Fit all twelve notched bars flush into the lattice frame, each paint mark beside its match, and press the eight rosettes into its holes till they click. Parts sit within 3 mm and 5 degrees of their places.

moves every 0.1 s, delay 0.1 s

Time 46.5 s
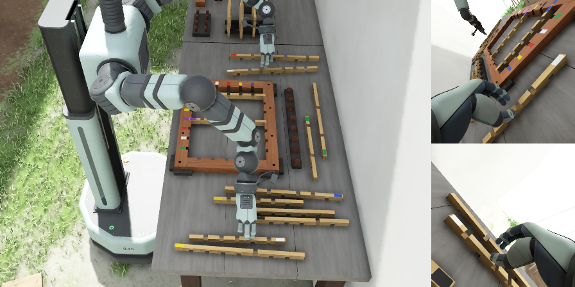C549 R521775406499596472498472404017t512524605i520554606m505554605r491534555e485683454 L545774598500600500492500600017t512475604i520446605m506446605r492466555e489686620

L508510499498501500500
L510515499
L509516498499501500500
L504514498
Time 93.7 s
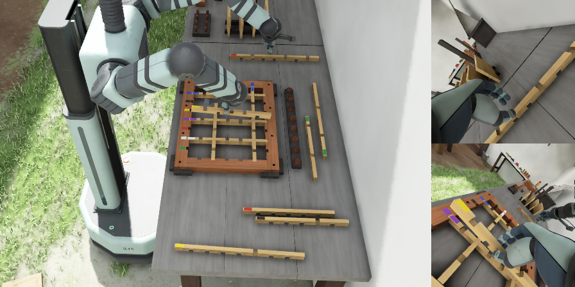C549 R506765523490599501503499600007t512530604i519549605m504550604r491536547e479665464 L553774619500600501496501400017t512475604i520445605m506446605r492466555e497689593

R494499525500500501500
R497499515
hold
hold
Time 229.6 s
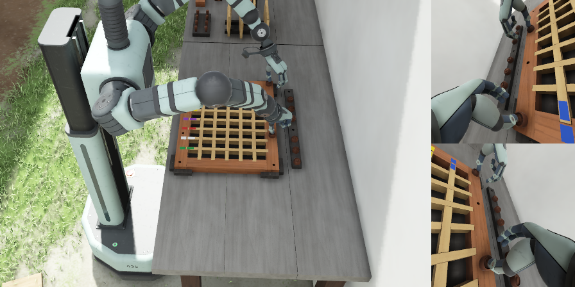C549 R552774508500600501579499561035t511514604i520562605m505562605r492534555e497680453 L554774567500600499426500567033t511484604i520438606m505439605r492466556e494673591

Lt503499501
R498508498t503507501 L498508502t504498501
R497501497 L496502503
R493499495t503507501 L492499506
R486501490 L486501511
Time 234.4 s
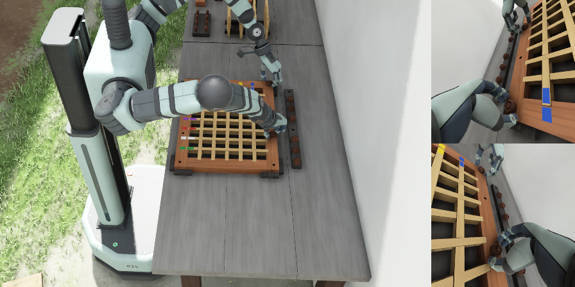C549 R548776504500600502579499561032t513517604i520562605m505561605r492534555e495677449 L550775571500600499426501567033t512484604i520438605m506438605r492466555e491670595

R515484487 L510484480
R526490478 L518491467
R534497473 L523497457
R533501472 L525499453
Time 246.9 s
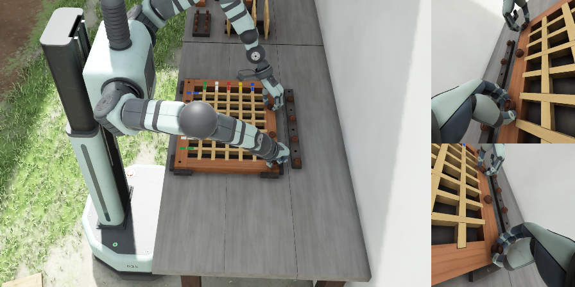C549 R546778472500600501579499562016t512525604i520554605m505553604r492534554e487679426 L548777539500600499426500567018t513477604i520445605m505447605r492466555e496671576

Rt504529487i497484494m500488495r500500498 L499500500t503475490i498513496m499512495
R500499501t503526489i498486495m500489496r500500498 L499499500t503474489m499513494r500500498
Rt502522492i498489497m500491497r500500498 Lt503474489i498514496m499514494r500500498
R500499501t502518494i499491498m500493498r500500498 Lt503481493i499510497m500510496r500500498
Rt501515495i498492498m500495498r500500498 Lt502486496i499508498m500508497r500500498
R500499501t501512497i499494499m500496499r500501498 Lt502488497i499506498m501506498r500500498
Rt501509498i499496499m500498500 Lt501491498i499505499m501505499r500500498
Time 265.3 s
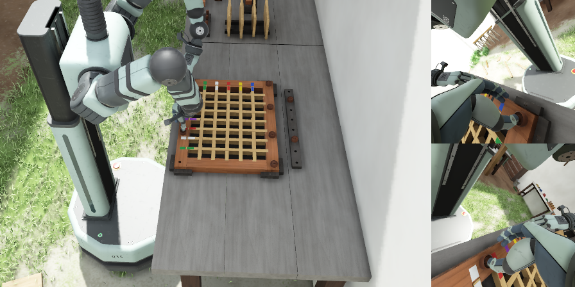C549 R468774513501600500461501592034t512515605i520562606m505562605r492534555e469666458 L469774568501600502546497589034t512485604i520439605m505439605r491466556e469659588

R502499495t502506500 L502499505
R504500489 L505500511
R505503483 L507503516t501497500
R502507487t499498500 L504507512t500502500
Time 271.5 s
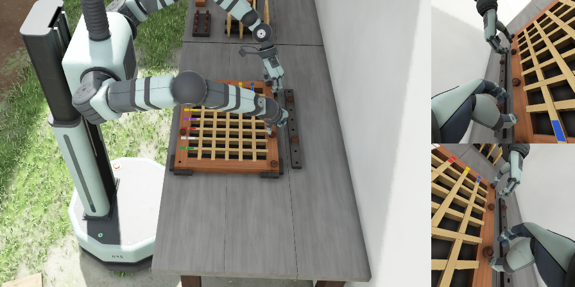C549 R554770503501600501566499575032t512517604i520562606m506562605r492533555e482687461 L555769555500600499440501580032t512483604i520439605m505439605r491466555e485684589

R536502498500515500500 L535503490501486499500
R521508499500509500500 L520509494501491499500
R509509499500504499500 L508509497500496499500
L502505499
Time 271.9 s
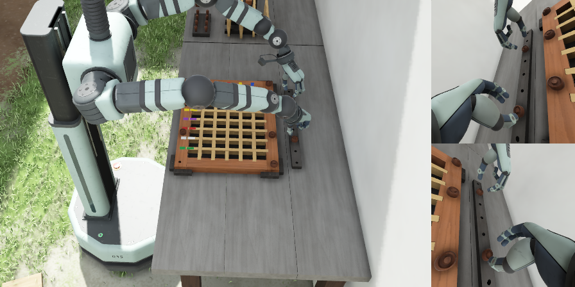C549 R568773503500600501579499562032t512517604i520562606m506562605r492533555e485696468 L568772551500600499427500568032t512483604i520439605m505439605r491466555e488693584

R498500500
hold
hold
hold
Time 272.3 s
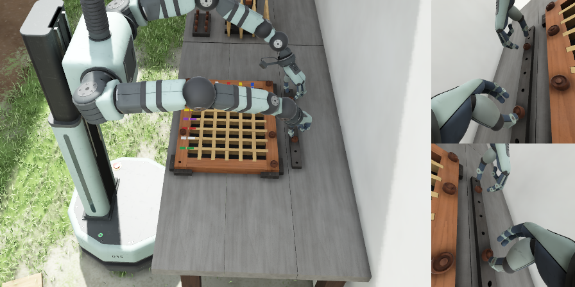C549 R568773503501600501579499561032t512517604i520562606m506562605r492533555e485696468 L569773551501600499427501568032t512483604i520439605m505439605r491466555e488694584

R499505498 L498505502501499501500
R498511497500499500500 L497510505
R497515497500499501500 L498514504500499501500
R498514498 L499514503500499501500
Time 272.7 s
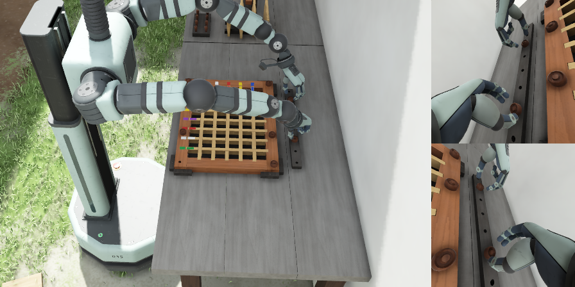C549 R568776502501600501579499562032t512517604i520562606m506562605r492533555e485698467 L568776553499600500426500567032t512483604i520439605m505439605r491466555e489695584

R498511499 L498512501
R498509500 L498508500
hold
R498501500
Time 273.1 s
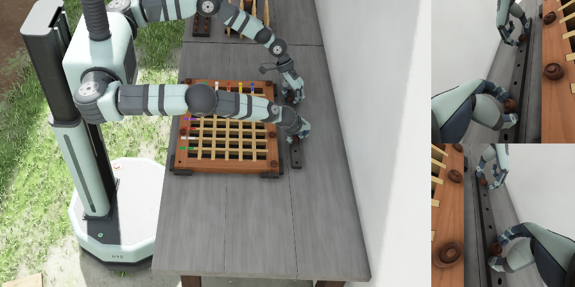C549 R568781502500600501578499562032t512517604i520562606m506562605r492533555e486702468 L568781553498600500425499567032t512483604i520439605m505439605r491466555e489699584

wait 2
Rt500504500i500495500m500497500 Lt500497500i500503500m500503500
Rt500505500i500494500m500495500 Lt500495500i500505500m500504500
Rt500505500i500493500m500495500 Lm500504500
Rt500505500i500494499m500495500 Lt500496500i500505500m500504500
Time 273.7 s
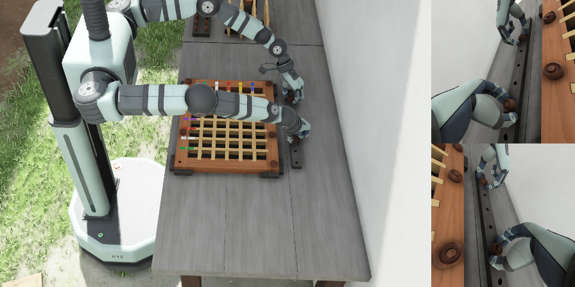C549 R568781502500600501578499562024t512521605i520558606m505558605r492533555e486702468 L568781553499600500425499567025t512480604i520443605m505442605r491466555e489699584

Rt501503499m500499499 Lt500496500m500504500
Rt502514496i499491498m500493498r500501499
Rt503526489i498486495m499488495r500500498 Lt501494499i499503499m500502499
Rt504533485i497481493m499485494r500500497 Lt502484495i498509497m500506497r500500498
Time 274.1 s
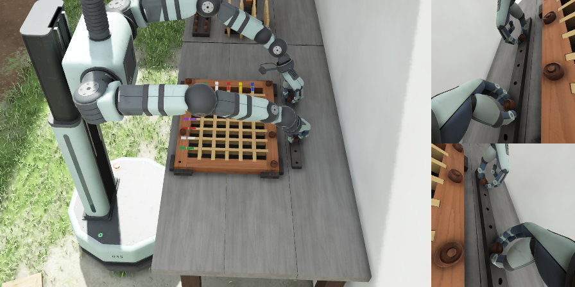C549 R568781502500600501579499562018t513524604i520555606m506554604r492534555e486702468 L568781553499600500425499567020t512478604i520445605m505445605r491466555e489699584

Rt504530486m499487494 Lt503478492i498512496m500509496
Rt504528487r500500498 Lt502480493m500508497r500500497
R498496500t504524490i497484495m500490496r500500498 L498495500t502480493i498512496m500509497
R498488500t503520493i497487496m500492497r500500498 L498487501r500500498
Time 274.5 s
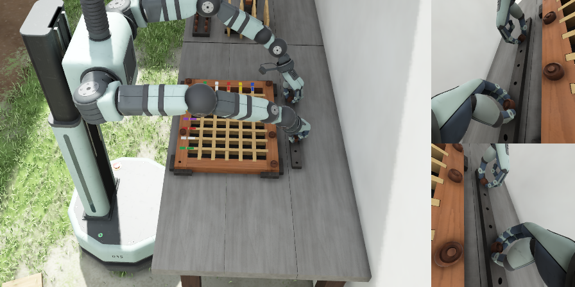C549 R568781501500600501579499562015t512526603i521555605m504553604r492534552e486702468 L568781553498600500425499567017t513475604i520446605m505446604r491466553e489699584

R495479499500498500500t503514496i497489497m501495498r500500498 L492481500500503500500t502481493r500500498
R488471497500496499500t502506499i498493498m501499500r500500498 L479480499500508500500t502482494i499511497m500508497r500500498
R475474493500491500500t502504499i499494498m501500500r500500498 L463484497500513500500t502483494r500500498
R458483488500484500500t501503499i499495498m500501500r500501498e487470470 L449492496500519500500i499510497m500507497r500499498
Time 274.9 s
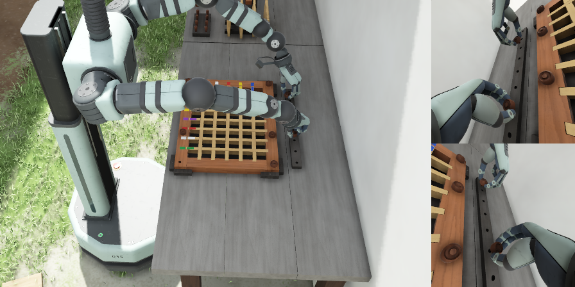C549 R563772500500600501574499567017t512524604i520555606m505553604r492534549e483691463 L561773552499600500433499574017t512475604i520446605m505446604r491466550e487688586

R445493485500479500500i499496499m500501500r500501500e483473463 L440498495501522500500t502485495i498509497r500499498
R441498485500478500500t501507499i499494499m500499500r500502500 L437500494500524500500r500499498
R440500485500477500500t501513497i499492498m500496499 L436500493500524501500e489478505
R440500484500477501500t502520493i498488496m500492497 L436500495500524501500m499506498r500499499
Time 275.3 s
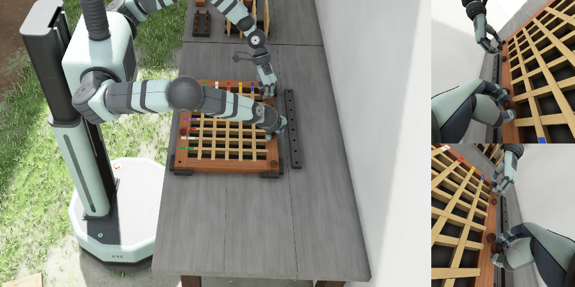C549 R543770495500600501554499584018t512524604i520555606m505554605r492535549e477682451 L539773550500600500457500590017t512476604i520446605m506446604r491465548e482677588

R440499484500477501500i498487496r500500499 L436500495500524501500
R440500484500477501500t503518494 L436500495501525501500
R440500484500477501500t503515496i498489497m500494498r500500499 L436500494501525501500
R440500484500477501500t503513496i498490497m500495498 L437500494500524501500
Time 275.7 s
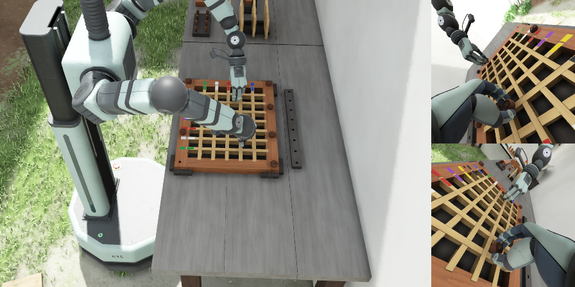C549 R515770487500600501520499598016t512525604i521554606m506553604r492536548e466672440 L509773547499600501496499600017t512475604i520446605m505446604r491464547e476667586

R441500484500477500500t502512497i498491498m500496499 L438500494500524501500
R441500485500477500500t502509498i499493498m500498499e482487491 L438500495500524500500
R441500485500478501500t501507498 L442500495500522500500
R442500485500478501500t501506499i499494499m500499500 L450500496500519501500
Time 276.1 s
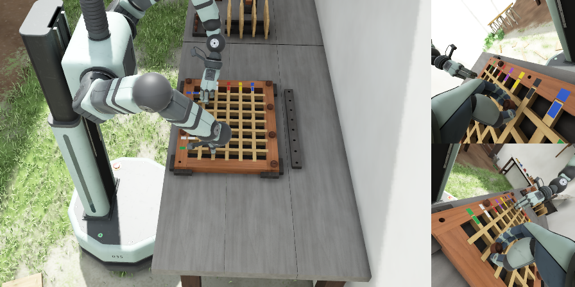C549 R493770481500600501491499600017t512524604i521554606m506553605r492536547e460667437 L486773544500600501526499597017t512475604i520446605m505446604r491464547e473662581

R447500486500480501500t501505499i499495499m499500500r500500501 L461501497500515501500
R454501488500482501500r500500502 L472502498500510500500
R467505492499487501500t501505499r500499502 L484501499500506500500
R481510496499493500500t501504499i499496499r500499502 L493500500
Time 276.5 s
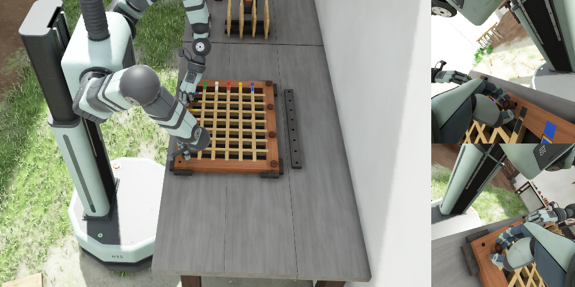C549 R472771475499600501464499593018t512523605i521554606m505554605r492536549e454661436 L471773542500600501544499590017t512475604i520446605m505446604r491464547e471660575

R491511499500497500500t501503499m501500500r500499502 L498500501
R497506500
Rt501506499r500500502
Rt502509498i499494498m500498499r499500500
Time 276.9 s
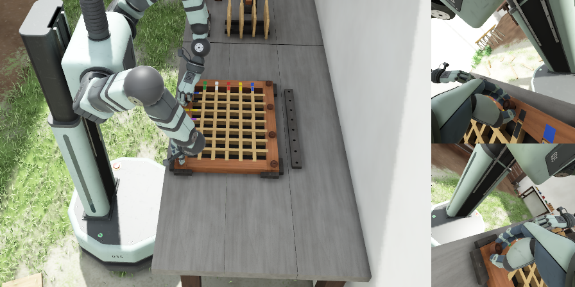C549 R469774474499600501460499592019t512523604i520554606m506554605r492535551e456662437 L470773542499600502545499589017t512475604i520446605m505446604r491464547e471660575

Rt502512497i499493498m500497499r500501498
hold
hold
Rt502510498r500501498
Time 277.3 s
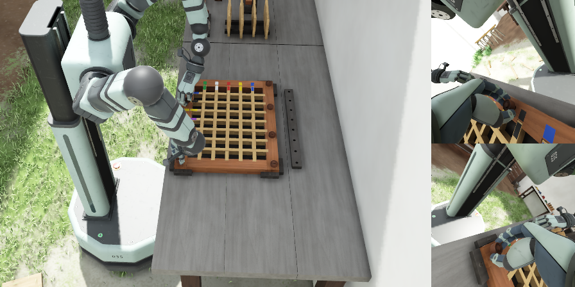C549 R469774474499600501460499592017t512524604i521554606m506553605r492535549e456662437 L470773542499600502545499589017t512475604i520446605m505446604r491464547e471660575

Rt502509498
R500501504r500501498 L499501499
R501502508t501508498 L499503497
R501503507t501507498i498494498m499499499 L499503498
R500503503t501506499m500499500r500499501 L499503500
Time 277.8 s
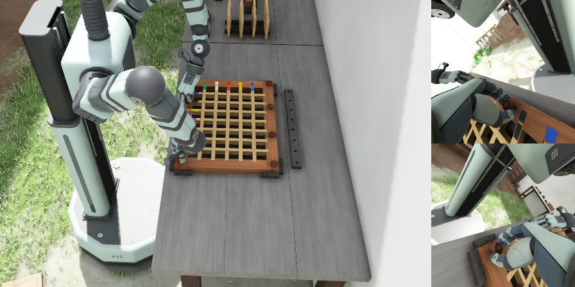C549 R470775476499600501460499592018t512524604i521554606m506553604r492537547e457663437 L470774541499600502545499589017t512475604i520446605m505446604r491464547e471660574

R499502499 L499503502
R499501498t502510498m500498500 L499502503
R499502499t502512497i499493498m500497499 L499501502
Rt502510497r500500499 L499501500
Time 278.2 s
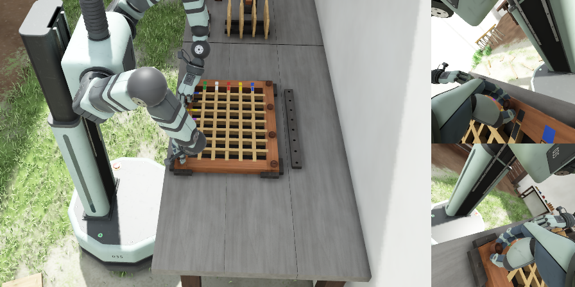C549 R470775476499600501460499592018t512524605i520554606m506553605r492536548e458663438 L470775542499600501545499589017t512475604i520446605m505446604r491464547e472661574

R500502501t501509498i500493498m500498499 Lt501484495i499510497
Rt501508498 Lm500507498
Rt501510498i499493498
Rm500498499r500501500
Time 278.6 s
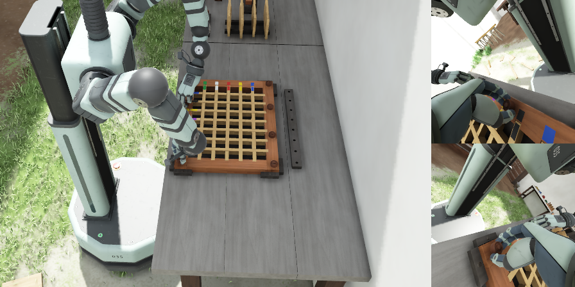C549 R470776476499600501460499592017t512524604i521554606m506552604r492536547e458664438 L470776542499600502545499589017t512475604i521446605m505446605r491464547e472662574

Rt502509498 Lt502485495i498509497
Rt502508498 Lt502486496i498508498m500506498
Rt502507498i499494498m500499500 Lt502487496
Rt501506498r500499500 Lm500505498
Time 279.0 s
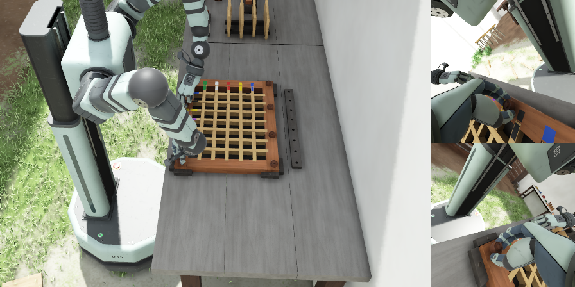C549 R470776476499600501460499592017t513524605i520555606m506552604r492537547e458664438 L470775542499600502545499589017t511475604i520446605m505446605r491464547e472662574

R499499501i499494499r500499501 Lt502488497
Rt501508498i499493499 L500500501t502489497i499508498
R499499501t501512497i499491498m499497499 Li499507498
Rt502513497 Lm500504498
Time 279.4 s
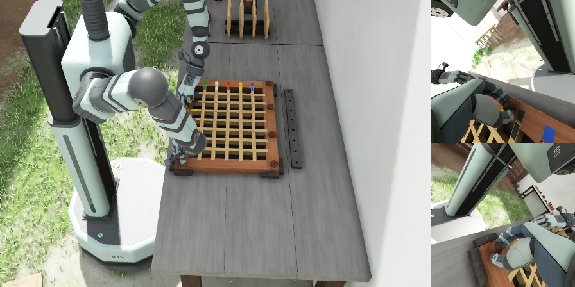C549 R470776476499600501460499592017t512524604i520555606m506552604r492536548e458664438 L470776542499600502545499589017t512476604i520446605m505446605r491464547e472662574

Rt502511497r500501499 Lt502489497
Rt502509498i498493498m500499500
R500499501499500502500t502506499i498494498m501501500 Lt502488497
R501497502498500506500t502504499i498495498r500499501 Lt502487496i499508497m500505498
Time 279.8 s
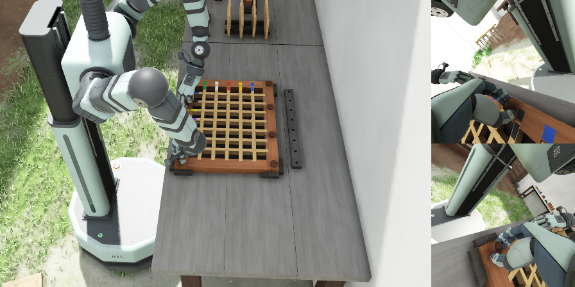C549 R470776476499600501460499592016t512524604i521555606m505552604r492536547e458664438 L470776542499600502545499589017t512476604i520446605m505446605r491464547e472662574

R501496501498500507500t501503499m500502500r500499502
Ri499496499r500499503
R499500500t501507499i499495499m500499500 Lt502485496i498509498m500506498
R498502501t502512497i499493498m500496499 Lt503483494i498510497m500507497
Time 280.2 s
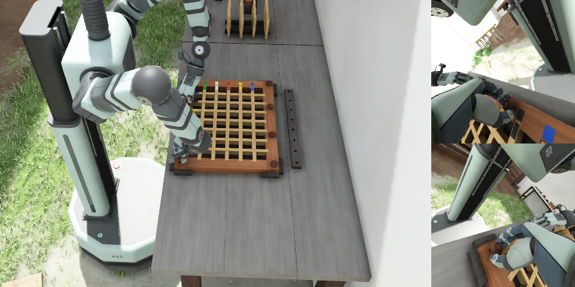C549 R470775476492600499460498592019t512523604i520555606m505553604r492535549e460664439 L470776542499600501545499589017t512476604i521446605m505446604r491464547e472662574

R499502502t502518495i499489497m500493498r500500499 Lt503482494
R500501501t502517495m500495498r500500498 Li498511496m500508497
R501501500t501514496i499490497 Lt502483495i498511497
R500501499t501507498i499493498m500501500r500501498
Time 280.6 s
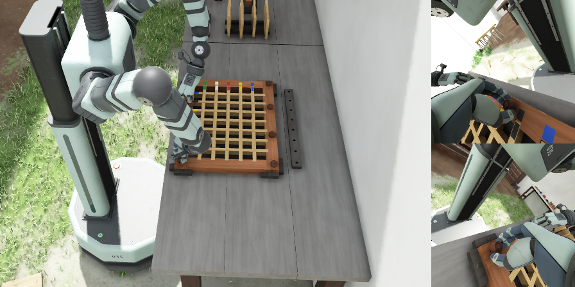C549 R470776476492600499460498592015t512525604i521555606m505551604r492535548e460665439 L470776542499600501545499589017t512475604i520446605m505447604r491464547e472662574

R499501498t501505499i498494498 Lt502485495i498510497m499507498
R498501499t501504499r499500500 Lt502487496i498508497m499506498
R498501500r500499501 Lt502489497i499507498m500504499
R498501501t502507498i499492498m500498499 Lt502490498
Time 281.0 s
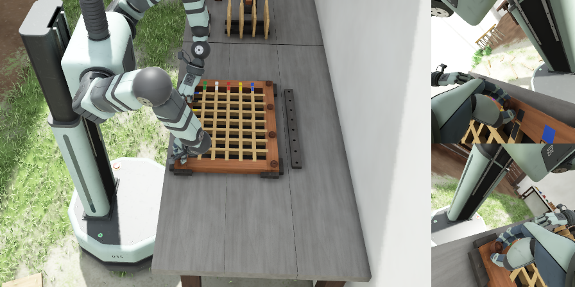C549 R470776476492600499460498592017t512524604i520555605m505553604r491536548e460665439 L470776542499600501545499589017t512476604i520446605m504447605r491464547e472662574

R499501501t502511497i499491498m500497499
R500501501t502514496i499491498m500496499r500501499 Lt502491498
R500501500t502515496i498490498 Lt502491498i499506498m500503499
Lt502493498i499505498m500502499
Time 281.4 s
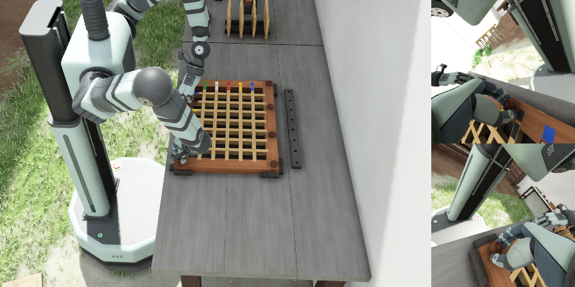C549 R470776476492600499460498592016t512524604i520554606m505552604r492536548e460665439 L470776542499600501545499589018t512476604i521446606m505446605r491464547e472662574

Rt502512497i498491497m500498499 Lt502494499i499504499
Rt502509498i499492498 Lr500500501
Rt502506499i499493498m500499500 Lt501492498i499506499m500503499
Rt502505499i499494498m500501500 Lt501490497
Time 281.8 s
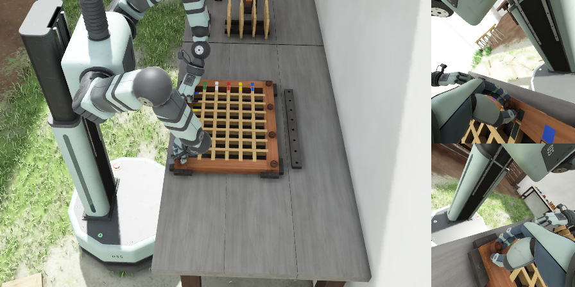C549 R470776476492600499460498592017t512524604i520555606m505552604r492536547e460665439 L470776542499600501545499589018t513477605i521446606m505446605r491464548e472662574

Rt502504499r500499501 Lt501491497r500500499
R500500500499500501500i499495499m500501501r500499502 Lt501493498
R500498500498500502500t501506499r500499503
R500498500498500502500t501510497i499493498m500498499r500500502 Lt501491498i498507498
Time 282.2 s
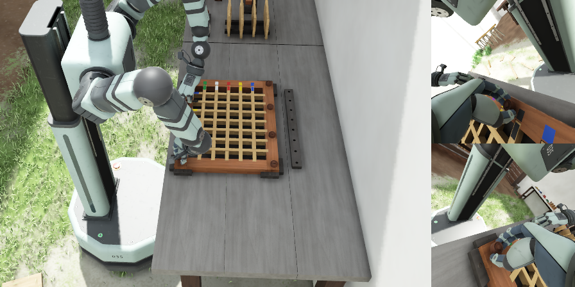C549 R470776476491600498460498592018t513523604i520555606m505553605r492535549e461665440 L470776542499600501545499589018t513476604i521446606m505446605r491464547e472662574

R499498500t501511498i499492498m500497499r500500499 Lt502490498m500504499
R498499500t501508498i499493498m500498499
R498501501m500499500r500501498
R499502502t502506499i499494499
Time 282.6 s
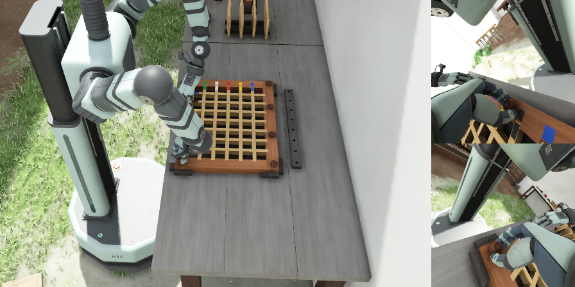C549 R470776475489599497460499592017t512524604i520555606m505552605r492535548e461665440 L470776542499600501545499589018t513476604i520446606m505446605r491464547e472662574

R500502502t502504499i499495499m500501500r500500501 Lt501492498i499506498m500502499
R501501500r500499502 Lt501494498i499505498
R500500499t501503499r500499503 Lt501495499m500501500r500500501
R498500498i500496498
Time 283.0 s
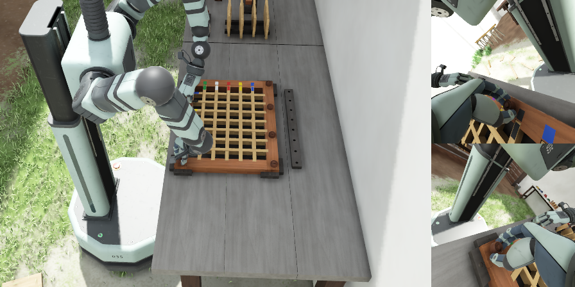C549 R470777476489599497460499592018t513523605i520555606m505553605r492535549e462665441 L470776542499600501545499589018t513477604i520446605m505446605r491464547e472662574

R497500499t500504499i499495498r500499502 Lt501490497i499507498m499503499
R498500501t500507498i499493498m500498499 Lt501486496i499508498m499506498
R498500502t501511497i499491498m500496499r500500499
R499500502t502517495i499489497m500494498r500500498 Li499509497r500500499
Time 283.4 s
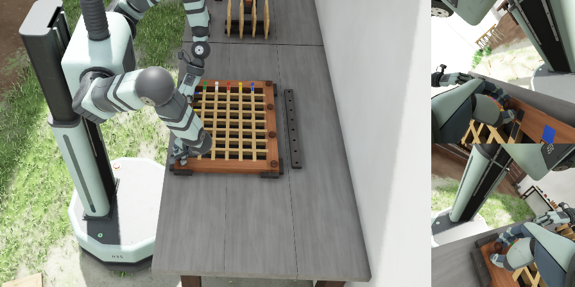C549 R470777475490599497460499592017t512524604i520555606m505553604r492534551e462665440 L470776542499600502545499589017t513476604i520446605m504447605r491464548e472662574

R500500501t503518495i498489497
Rt503516496r500501498 Li498508498
Rt503508498i498493498m500499500r500501498
Rt502506499i499493498m500501500 Lt502488497m500504498
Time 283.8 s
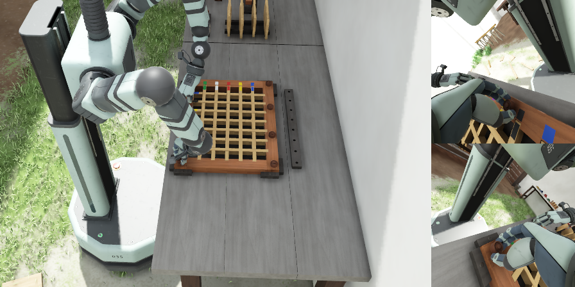C549 R470777476489599497460499592016t512525604i520555606m505551604r492535549e462666440 L470776542499600502545499589017t512476604i520446605m504447605r491464547e472662574

Rt502504499i499494498 Lt502489497i499508498
Rt501503499m500501500r500500501 Li499507498m501504499
Rt501504499i499495499r500500502 Lt501490498m501503499
Lt501491498
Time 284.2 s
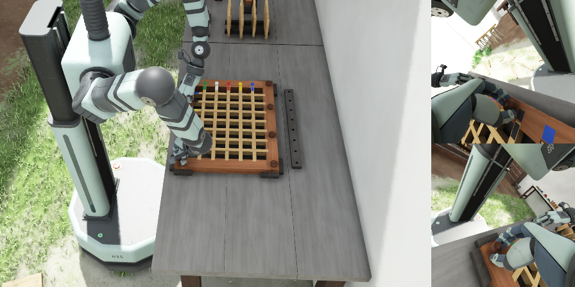C549 R470777476489599497460499592018t512523605i520554606m505553604r492535548e462666440 L470776542499600502545499589017t513476604i520446606m505446605r491464547e472662574

R499501500t501503499i500498499r500500501 L499500501t501495499i500503499m500502499
R499502501t500501500i500500499r500500499 L499502501t500499500i501500500m499500500
R499503501t500499500i500501500 L499503501t500501500i500499500
Rm500501500 L499502500m499499500
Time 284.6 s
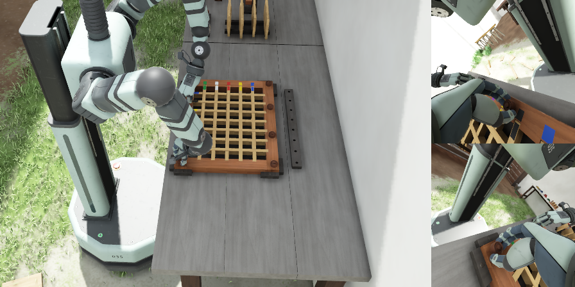C549 R470778476490599497460499592019t512523604i520556605m505553604r492535549e462666440 L470776542499600501545499589020t512477605i521445606m505445605r491464547e473662574

R500503500t500499500i500501500m500502500r500500499 L499501500t500501500i499499500
Rt500498500i500501500m500503500 Lt500501500i500499500m500498500
R499501500t500494500i500505499m500507500 L499498501t500505500i500495500m500495500
R499497500t499492500i499507499m500510501r500499503 L499494501t500506500i500494500m501494500r500501504
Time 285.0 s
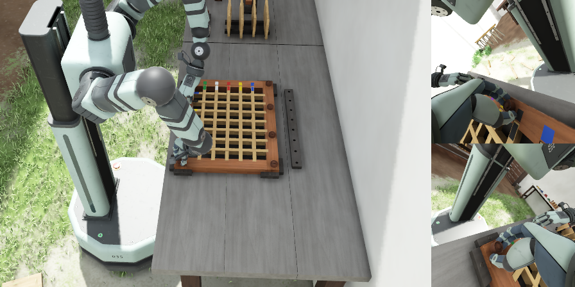C549 R470778476490599497460499592021t513522604i520557606m505554604r492535548e462666441 L470777542499600502545499589022t512478605i520444606m504444605r491464547e473663574

R499492500t499491500m500510501r500499505 L499491500t500504500r500502505
R498488501t500496500i500502500m500504501r500498505 L499490500r500502507
R497489503501500498500t501500500m500500501r500499504 L497492498
R495494508501500496500t501502500r500500503 L495496493499501500500r500500503
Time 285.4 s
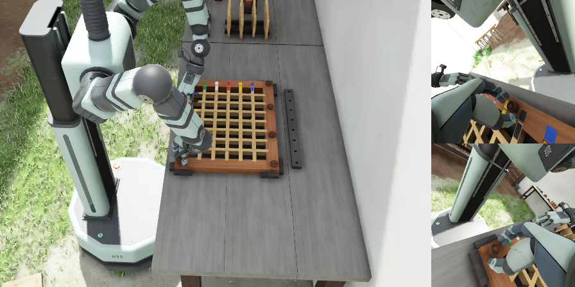C549 R470774476490599497460499592036t512515604i520563605m505564605r492534553e460664441 L470773542499600502545499589032t512483605i520438606m505439605r491466553e471660574

R493498511502500494500 L494498489r500500502
R492499513503500493500i500499500 L494499488499501500500
R493500510502501494500 L495501491
R496503506 L496504496499500500500
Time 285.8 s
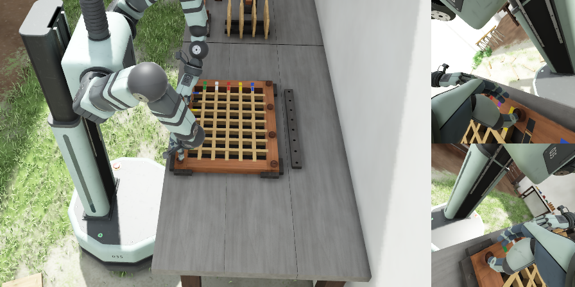C549 R467774480499600500461499592033t513516604i520562605m505562606r492534555e457662440 L468773537499600500546500589032t512483605i520438606m505439605r491467555e470660572

R499506502 L499506500
R500508501 L500508501
R500510500t500503500 L500510501t501499500
R500512499 L500512501
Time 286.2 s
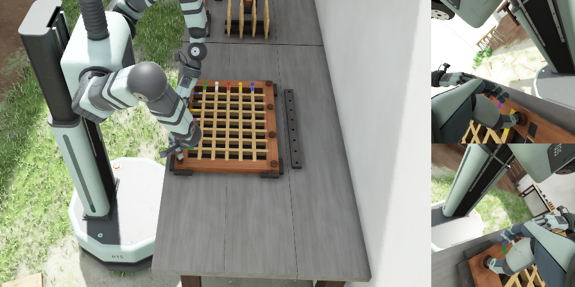C549 R467774481501600500461501592036t513513604i520561605m505562606r492534555e458662440 L467773536500600500546500589034t511484604i520438606m505439605r491467555e471660571

R500513499t500505501 L501513502t502498500
R500513499502500501500t500506501
Rt500507501 Lt502497501
Rt500508501
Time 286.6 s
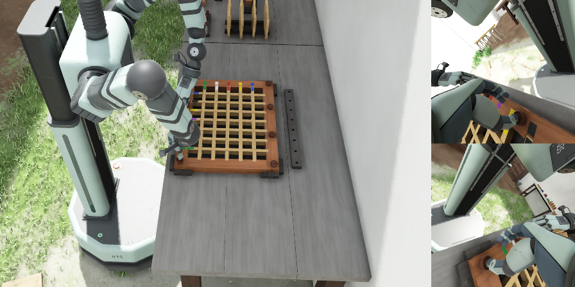C549 R467774481502600499461502592037t512513604i520561605m505562606r492534555e459662441 L468774536501600501546499589033t512484603i520438606m505439605r491467555e471660570

Rt500509501 Lt503497502
R502509497t500510501 L501508502
R502502496 L501501503
R504500492t500510500 L504500508
